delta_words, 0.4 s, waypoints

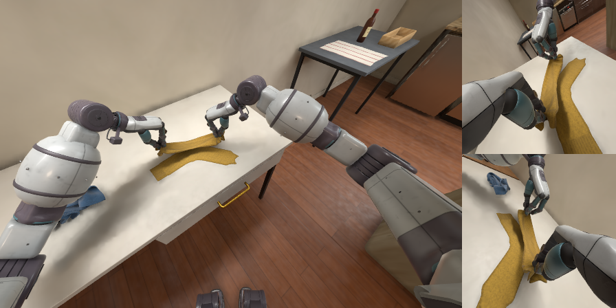R -60 507 503, -6 100 1, -96 -6 26, 0, tips 20 52 152, 31 60 154, 6 61 154. L -296 508 442, 4 100 4, -66 6 -75, 0, tips 21 -44 153, 30 -61 154, 6 -57 152. Base. Camera 747, 0 80 60, 100 0 0

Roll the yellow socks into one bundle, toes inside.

R right 10 down 45 near 40 open 1t506534483i497475487m501489493 L right 10 down 45 near 40 tipaway 0t505461482i497525487m501506497 B500500500
